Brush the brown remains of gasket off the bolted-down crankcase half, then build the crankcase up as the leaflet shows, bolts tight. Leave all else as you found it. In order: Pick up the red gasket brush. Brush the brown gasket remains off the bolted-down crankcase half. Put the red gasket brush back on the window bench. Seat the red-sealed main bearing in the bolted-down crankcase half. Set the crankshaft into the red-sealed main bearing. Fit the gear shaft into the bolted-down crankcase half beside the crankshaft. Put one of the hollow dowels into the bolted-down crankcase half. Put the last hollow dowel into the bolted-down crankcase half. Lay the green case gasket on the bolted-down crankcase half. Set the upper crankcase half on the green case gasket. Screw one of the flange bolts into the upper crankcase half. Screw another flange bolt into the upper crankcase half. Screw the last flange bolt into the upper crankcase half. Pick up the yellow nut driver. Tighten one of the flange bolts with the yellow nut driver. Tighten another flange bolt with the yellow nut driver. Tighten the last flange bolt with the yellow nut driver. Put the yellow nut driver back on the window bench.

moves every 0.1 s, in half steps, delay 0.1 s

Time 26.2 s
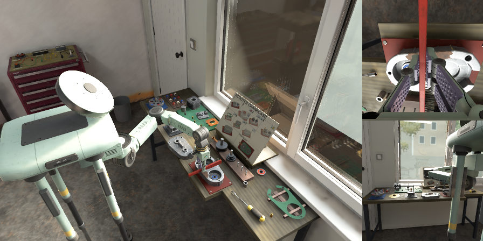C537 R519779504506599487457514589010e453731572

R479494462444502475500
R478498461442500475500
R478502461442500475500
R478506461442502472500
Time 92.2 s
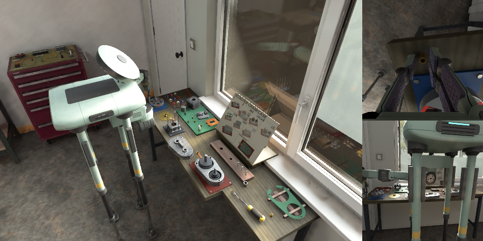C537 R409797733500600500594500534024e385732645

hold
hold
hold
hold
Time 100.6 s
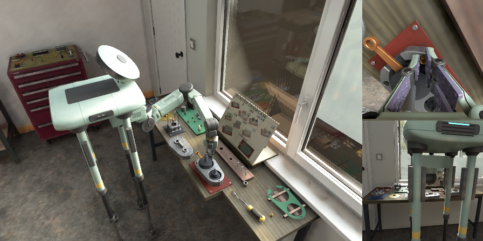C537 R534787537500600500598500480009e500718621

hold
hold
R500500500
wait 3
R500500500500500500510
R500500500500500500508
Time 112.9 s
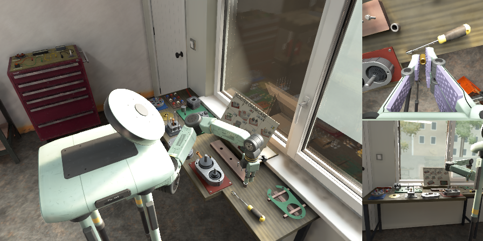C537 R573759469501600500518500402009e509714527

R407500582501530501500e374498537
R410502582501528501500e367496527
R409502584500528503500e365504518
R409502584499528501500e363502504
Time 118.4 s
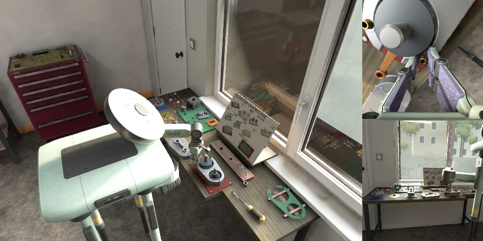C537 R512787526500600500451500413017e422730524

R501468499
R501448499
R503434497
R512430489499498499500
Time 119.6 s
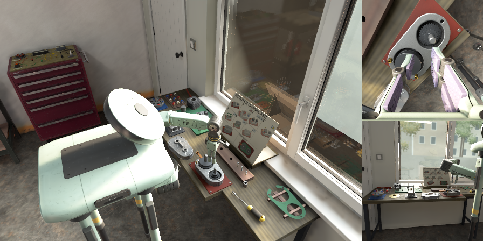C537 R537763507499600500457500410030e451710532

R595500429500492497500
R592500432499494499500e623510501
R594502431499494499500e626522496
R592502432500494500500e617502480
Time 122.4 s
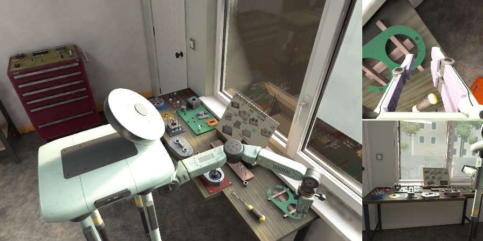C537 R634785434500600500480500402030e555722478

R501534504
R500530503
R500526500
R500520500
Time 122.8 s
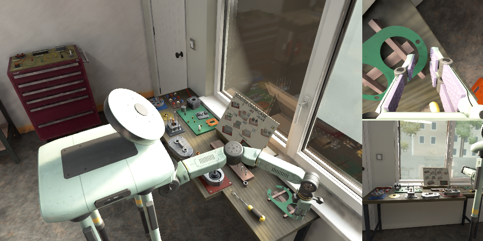C537 R634792435500600500480500402027e555726478

R500518500
hold
R500504500
R500500500500500500474
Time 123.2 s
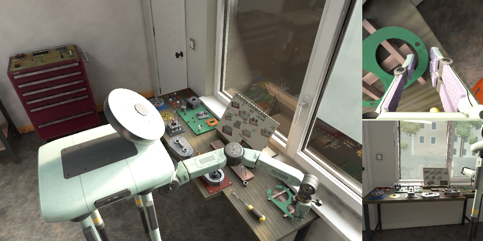C537 R634796435500600500480500402026e556728478

hold
hold
hold
hold
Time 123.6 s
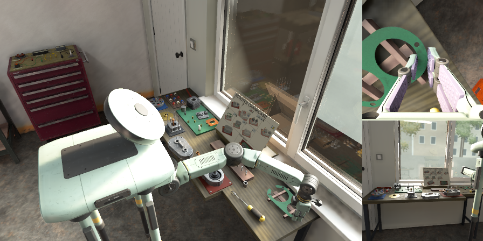C537 R634796435500600500480500402017e556728478

hold
hold
hold
hold
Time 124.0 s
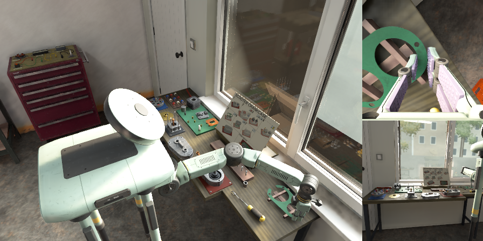C537 R634796435500600500480500402016e556728478

hold
R500484500
R500464500
R500444500
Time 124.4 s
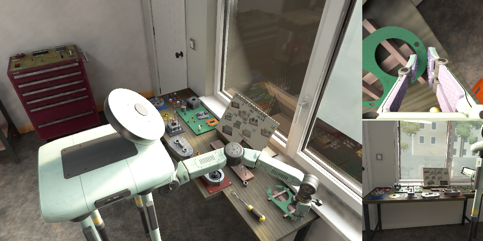C537 R634795435500600500480500402016e556727478

R500428500
R500422500
R499418501
R491420505
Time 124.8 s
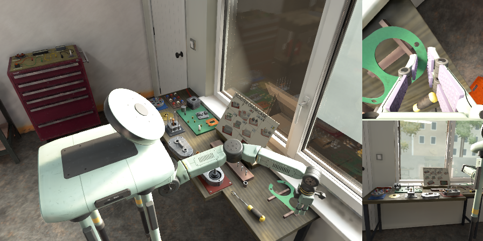C537 R634780435500600500480500402016e555720478

R481428509
R461436522
R439454534501500501500
R423472543
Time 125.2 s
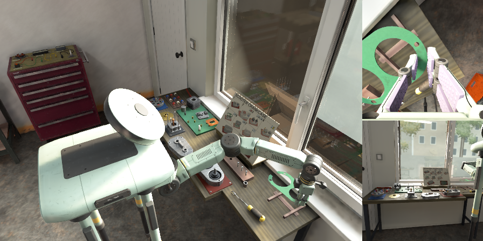C537 R630764437500600500480500402016e551711481

R417492546
R412500548
R412500548501500504500
R413500550
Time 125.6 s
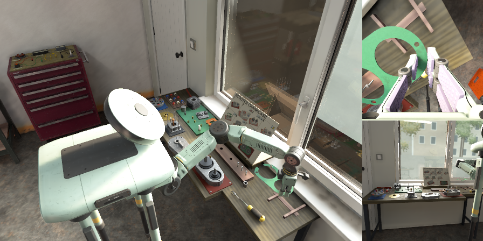C537 R612761447501600501480501402016e538706499

R412502548e436514572
R413502547501500501500e439524567
R414502549
R414502549
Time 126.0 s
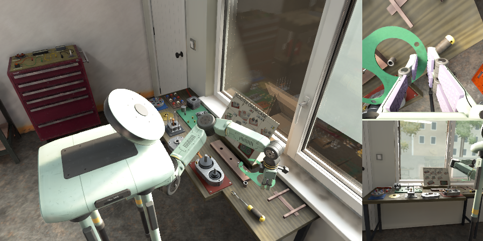C537 R593760457500600502480502402016e524706515

R413502547501500504500
R413502547
R416500547
R412500548
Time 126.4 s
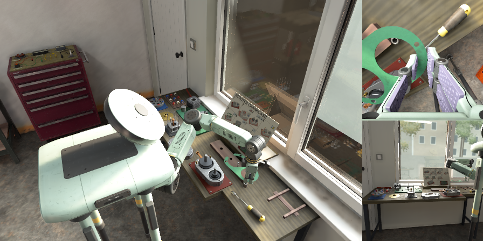C537 R574761468499600503480503402016e506706525

R412502548501500501500
R412502548
R414500549
R413500550500500503500e392506512
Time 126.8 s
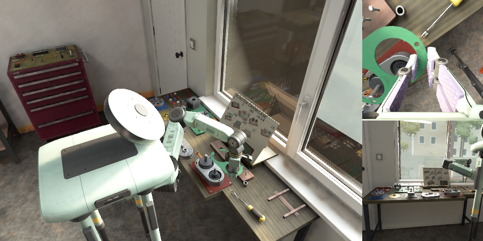C537 R555761478499600504480504402016e485707532

R416504547
R436518534
R458536522501500501500
R481548512
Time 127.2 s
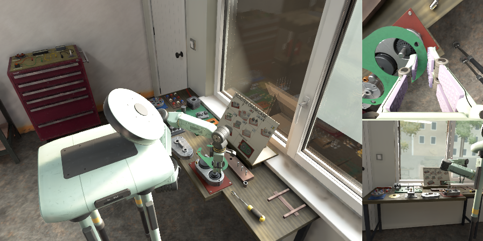C537 R537762488499600504480503402016e463711534

R494554503
R500556500
R500554500
R500544500
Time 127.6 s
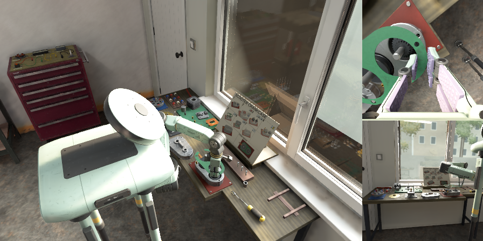C537 R535772489498600504480504402016e460716536

R500536500
R500520500
hold
hold
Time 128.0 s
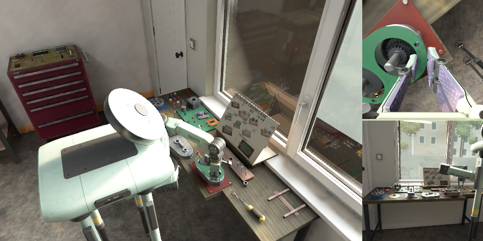C537 R535781489498600504480504402016e461720536

R503508503
R504518504
R504522504497500500500
R501520501496500498500
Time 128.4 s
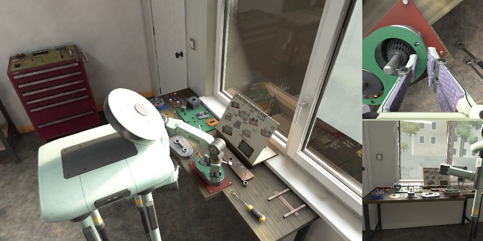C537 R535783490498600504480504402016e461720537

R499512501
R497504500499500499500
hold
R497500497
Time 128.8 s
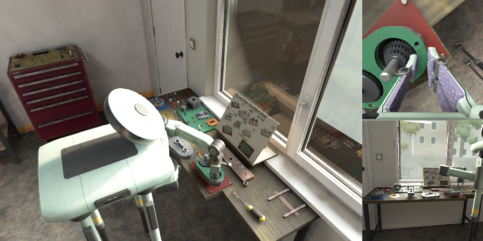C537 R535786490499600502480502402016e459723537

hold
R499500499
hold
R501500501
hold
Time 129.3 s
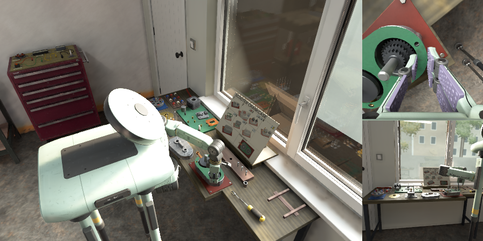C537 R535786490499600502480502402016e459723537

hold
hold
R501500501
R501500501497500500500
hold
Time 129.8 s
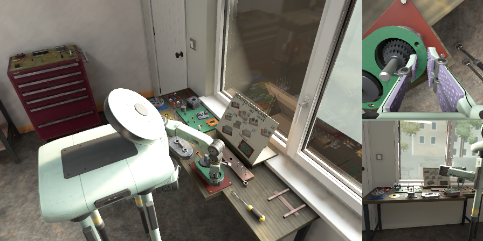C537 R535786490499600502480501402016e459723537

hold
R499500499
hold
R497500500
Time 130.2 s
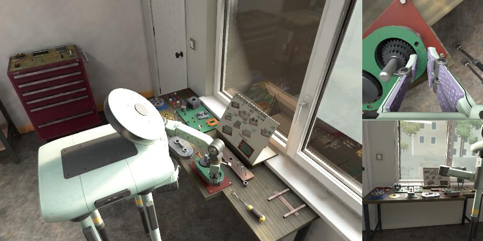C537 R535786490499600501480500402016e459724537

R497500500
hold
R503500500
hold
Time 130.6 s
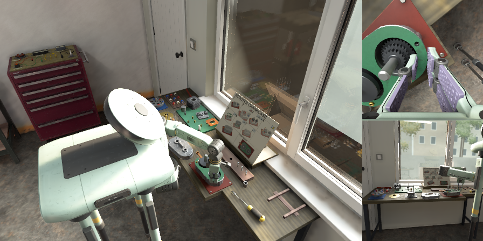C537 R535786490499600501480500402016e458724537

hold
hold
R500504500499500499500
R500508500
hold
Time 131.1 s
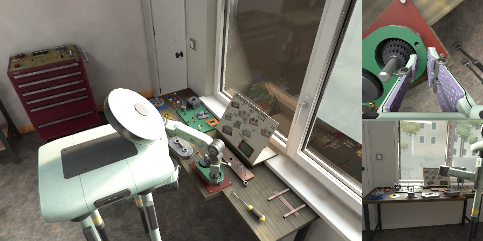C537 R535787490500600500481500402016e458724537

hold
hold
R500500500500502500510
R500500500500500500505
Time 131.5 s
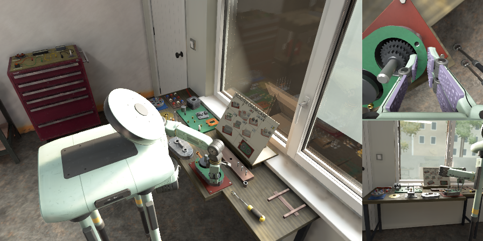C537 R535787490500600500481500402016e458724537

hold
hold
R500492500
R501478501
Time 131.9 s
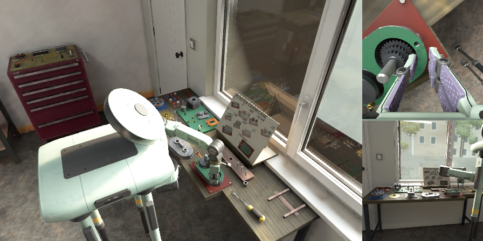C537 R535787490500600500481500402021e458724537

R500458503
R499438501
R495428507500494500500
R489430518500486500500
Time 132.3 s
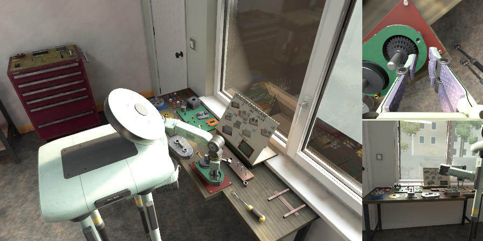C537 R535778490500600500480500402021e457720536

R478440539500470500515
R465452562500450500500
R451470583499434501500
R445488594500424500500e409500466
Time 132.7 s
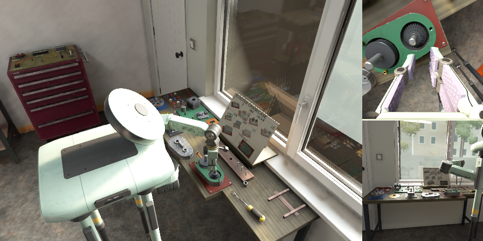C537 R530765498500600500504500400029e447714532

R440498601500418500500
R439500602501416501500
R440500604501416501500
R442500602501418501500
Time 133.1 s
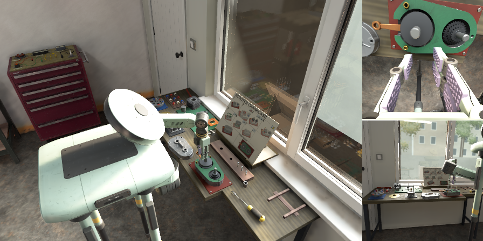C537 R518763520500600500560499420036e428714524

R442500602501418501500
R442500599501420501500
R440500601501420501500
R442500602503418500500
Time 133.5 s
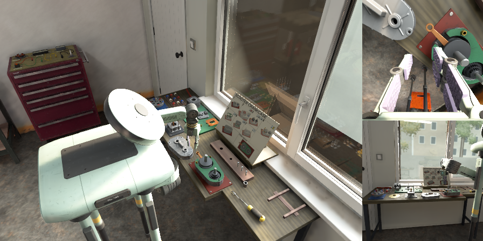C537 R504763542500600499595500470036e418711517

R443508601503418500500
R445518597501422501500
R455536579501438501500
R469558555503456500500
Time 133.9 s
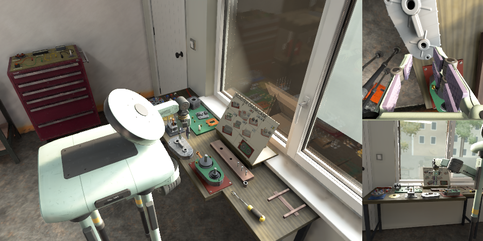C537 R491765564500600499595500530036e416709515

R484562530503474500500
R495548513
R501530504
R503514500500500500500
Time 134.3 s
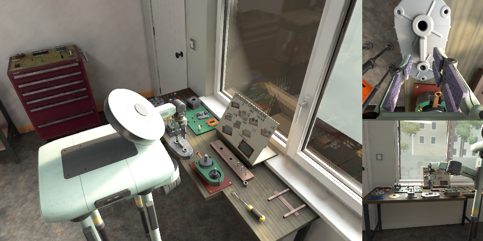C537 R487776572500600500586500551036e416714516

hold
hold
hold
R499510499500500500494
R499522499
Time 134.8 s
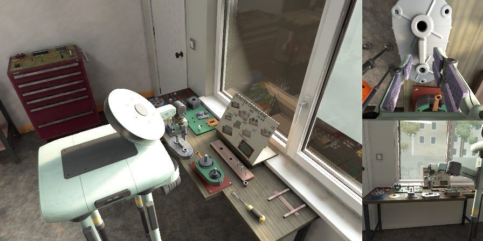C537 R487778572500600500586500551036e416715516

R499530499
R499532499e494522503
R499532499
R500532500
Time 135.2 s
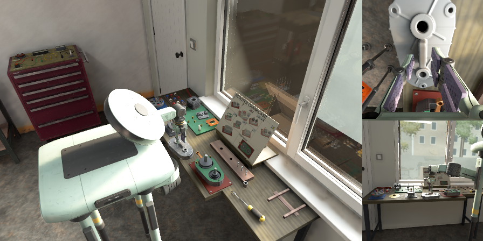C537 R487784572500600500586500551030e415718517

R500528500
R500524500
hold
R500504500
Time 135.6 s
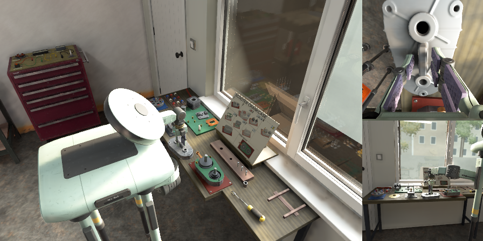C537 R487790572500600500586500551030e415721517

hold
R500500500500498500470
hold
hold
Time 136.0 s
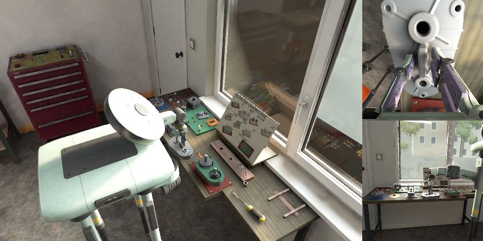C537 R487791572500600500586500552029e415721517

hold
hold
hold
hold
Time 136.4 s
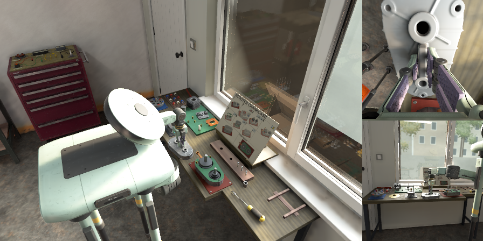C537 R487791572500600500585500552014e415721517

hold
hold
hold
hold
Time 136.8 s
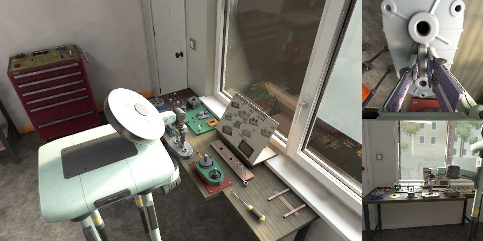C537 R487791572500600500585500552014e415721517

hold
R500486500
R500468500
R500438500
R500418500503500500500
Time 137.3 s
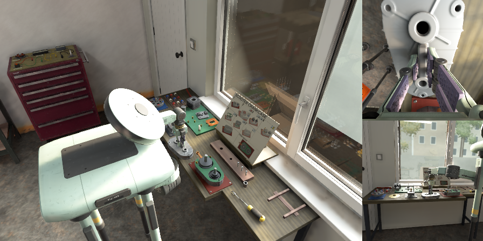C537 R487789571500600499586501552014e415720517

R500404500
R500404500
R500410500
R500414500
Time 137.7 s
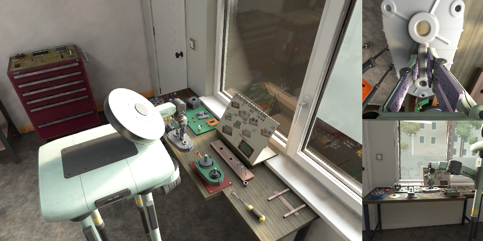C537 R487771571500600500586500552014e416712515

R502416496
R508420488
R524432467500502500500e507492502
R540450449500504500500e507510510
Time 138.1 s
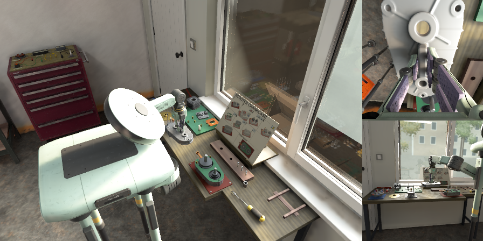C537 R487755570500600500585500552014e418704513

R553472433500504500500
R560486421500504500500
R562492416500504500500
R565492417e521504516
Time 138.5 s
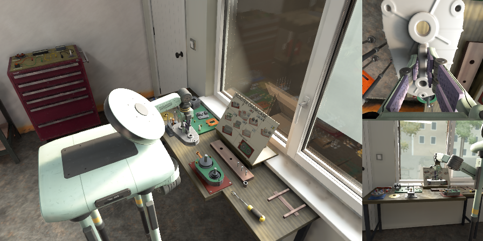C537 R498749557500600500587500550014e420703515

R562492419500504500500e526520528
R562494419
R563492418499504499500
R563490418499504499500
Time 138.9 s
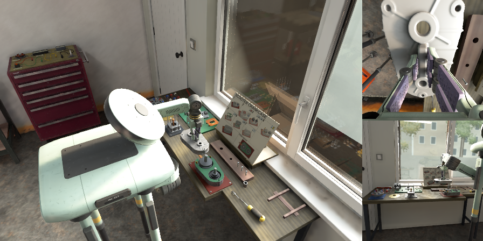C537 R512749539500600501588500548014e425704519

R563492418500504500500e554494526
R560496421500504500500e559512535
R551512431e554510529
R538526449e539504519
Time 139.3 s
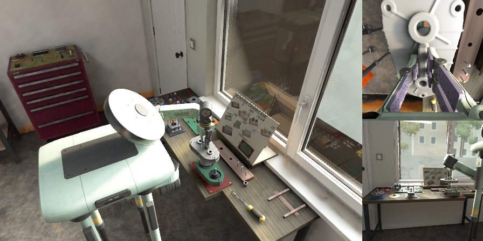C537 R526749521500600501589500546014e437703524

R521530473500502500500e522506512
R508524490e508506506
R500510497e500504503
Re497500500
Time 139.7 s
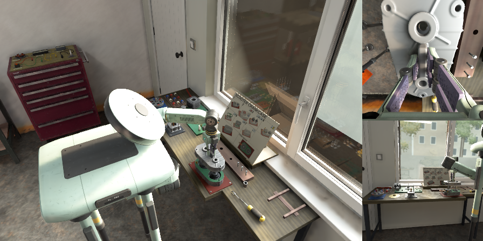C537 R531757513500600500590500544014e443704528

hold
R500492500
hold
R500502500
